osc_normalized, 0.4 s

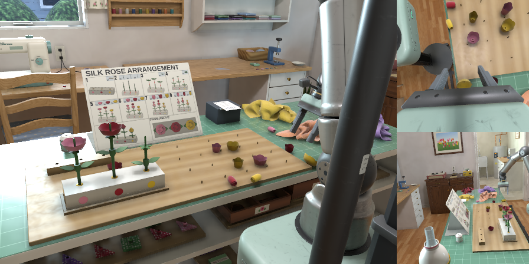R 342 -174 124, 2 43 -90, 100 -7 -1, 72. Camera -359 564 526, 82 -43 -39, -45 -89 3

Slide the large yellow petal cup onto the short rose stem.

[-0.044, -0.316, -0.205, 0.071, -0.008, 0.104, -0.30]
